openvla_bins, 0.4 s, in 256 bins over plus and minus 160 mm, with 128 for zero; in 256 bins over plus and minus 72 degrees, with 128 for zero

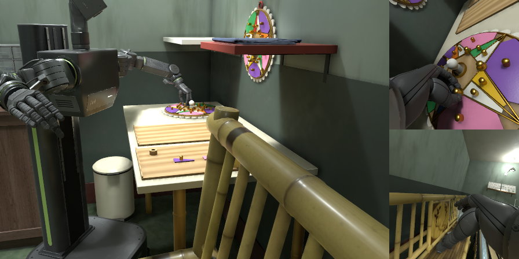R -263 -6 634, 69 72 1, 32 -30 -90, 81, tips 13 -10 103, 18 89 104, 3 90 105, -11 90 102, -24 88 86. L -55 -150 1903, 0 96 29, -86 -14 49, 10, tips 12 -27 104, 21 -49 105, 5 -50 105, -8 -35 52, -18 -34 47. Base. Camera 437, 1 -96 -29

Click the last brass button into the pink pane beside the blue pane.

128 128 127 128 128 128 255 128 128 128 128 128 128 128 128 128 128 128 128 128 128 128 128 125 126 128 128 128 0 128 128 128 128 128 128 128 128 128 128 128 128 128 128 128 128 128 128
